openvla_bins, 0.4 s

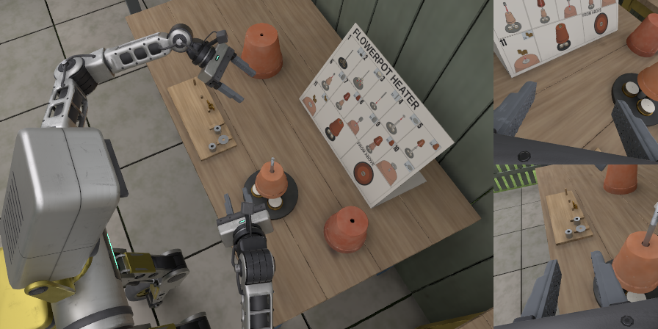R -23 76 936, -20 -58 79, 95 -32 1, 34. L -5 -217 1088, 78 51 36, -36 84 -41, 83. Base. Camera 1079, -3 -44 -90

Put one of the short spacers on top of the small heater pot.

104 90 187 120 126 140 79 127 127 129 128 128 128 193 128 128 128
